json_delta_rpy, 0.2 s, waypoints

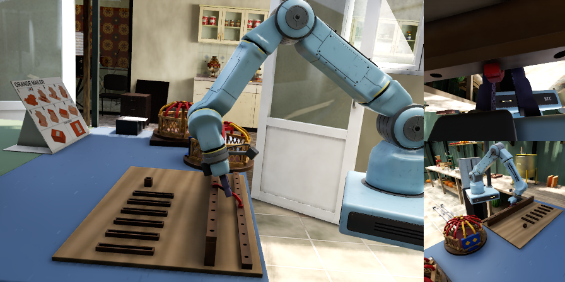R 462 223 67, -35 -13 -93, 35 -94 0, 20. Base. Camera 188 1093 393, 35 -91 -21, -93 -37 7

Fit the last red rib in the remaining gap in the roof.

{"arm": {"position": {"x": -0.4, "y": -0.9, "z": -2.0}, "rotation": {"roll": 0.0, "pitch": -0.1, "yaw": 0.0}}, "base": {"forward": -0.2, "left": -0.1, "turn_left": 0.0}}
